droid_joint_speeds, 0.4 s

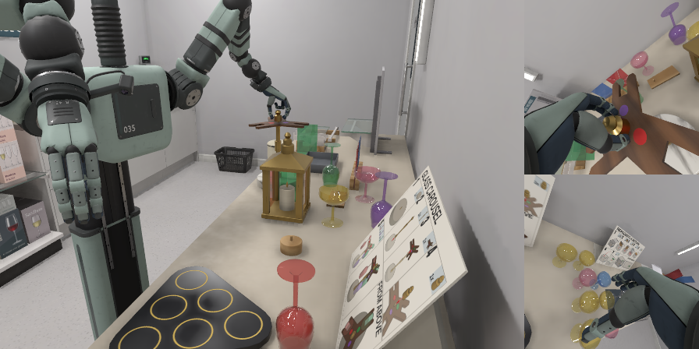R joints 157 50 37 110 73 -1 -13, 487 -363 349, 0 0 -100, 87 -50 0, 81, tips 13 -10 103, 18 89 104, 3 90 105, -11 90 102. L joints 151 20 -98 127 -60 -1 -32, 211 564 280, 0 0 -100, -78 -62 0, 34, tips 12 -16 105, 20 -63 105, 6 -62 105, -8 -34 55. Torso joints 816. Base. Camera 881 -578 513, -52 79 -33, 84 54 -1

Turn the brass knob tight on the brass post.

[0.00, -0.01, 0.00, 0.00, 0.00, -0.01, 0.00, 0.00, 0.000, 0.000, 0.000, 0.000, 0.000, 0.000, 0.000, 0.000, 0.000, 0.000, 0.000, 0.000, -0.77, -0.75, 0.33, 0.22, 0.88, 0.11, 2.51, 0.57, 0.000, 0.000, 0.000, 0.000, 0.000, 0.000, 0.000, 0.000, 0.000, 0.000, 0.000, 0.000, -0.003, 0.000, 0.000, 0.000]
